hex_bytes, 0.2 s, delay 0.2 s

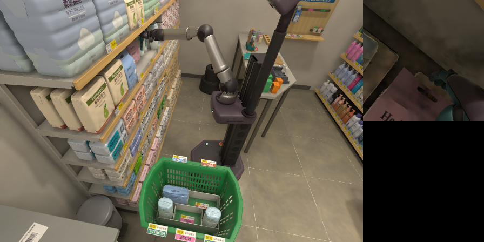R -356 474 1341, -69 71 15, -69 -71 15, 96, tips 16 -30 112, 21 123 113, 4 124 114, -13 125 110, -29 120 89. Base. Camera 1702, 1 69 72, 100 -2 0

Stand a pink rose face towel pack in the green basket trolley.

8238818B98F583B7BA0007FF8308258097D78218007DB8227FF7BA8268067CC834800800800
